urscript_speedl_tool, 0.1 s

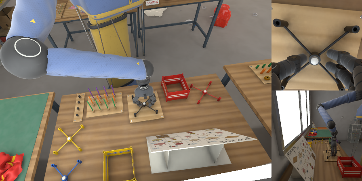R 6 827 508, 3 100 -1, 99 -3 15, 41, tips 0 -33 176, 15 31 178, -15 31 178. Base. Camera 869, -5 80 60, 100 7 0

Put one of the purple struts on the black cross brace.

speedl(in_tool([0.001, 0.001, -0.083, 0.00, 0.00, 0.00]), a=5)
rq_move(186)
set_thumb([0.000, 0.000, 0.000])
set_index([0.000, 0.000, 0.000])
set_middle([0.000, 0.000, 0.000])
set_base([0.000, 0.000, 0.00])
